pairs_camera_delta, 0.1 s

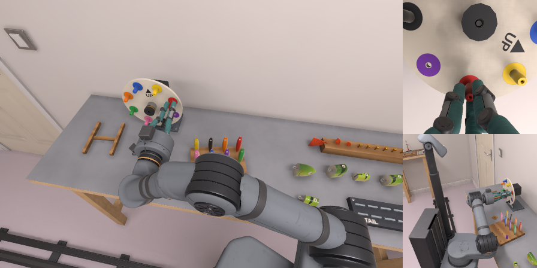R -104 -92 664, 17 -78 60, -93 -32 -15, 13. Base. Camera 668, 0 -61 -79

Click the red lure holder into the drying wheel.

position x=+5 y=-11 z=+10 rotation rx=-0.1 ry=+0.0 rz=+0.0 grip=-13 | base forward=+0 left=+0 turn_left=+0.0
